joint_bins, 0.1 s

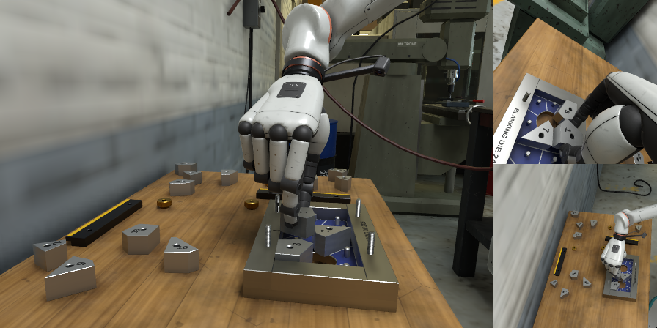R joints 5 8 113 25 72 -124, 533 99 73, 0 3 -100, 25 97 3, 17, tips 21 40 176, 21 92 178, 10 63 90, -14 60 80, -31 59 73. Torso joints 455. Base. Camera 520 618 243, 16 -97 -20, -99 -16 1

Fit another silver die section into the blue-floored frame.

128 129 128 129 127 127 3 128 128 128 128 128 128 128 128 128 128 128 128 128 128 128 128 128 128 128
